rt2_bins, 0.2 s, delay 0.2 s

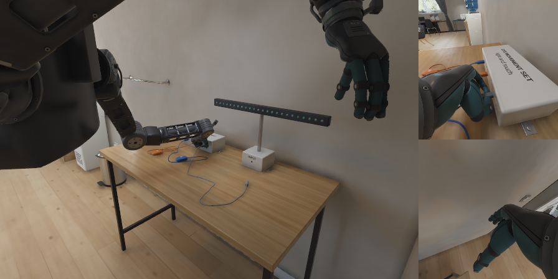R 618 -145 448, 8 6 -99, -13 -99 -7, 96, tips 15 -12 123, 21 106 124, 4 106 125, -13 107 122. L 407 705 31, 35 35 -87, 72 -70 1, 0, tips 15 -35 106, 18 -56 109, 6 -45 62, -10 -43 55. Base. Camera 311 -525 523, 10 94 -34, 99 -10 0

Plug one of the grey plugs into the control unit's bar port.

0 128 128 128 128 128 128 0 128 128 128 128 128 128 128 128 128 128 128 128 128 128 128 128 128 128 255 127 133 132 126 123 133 128 128 128 128 127 128 128 128 128
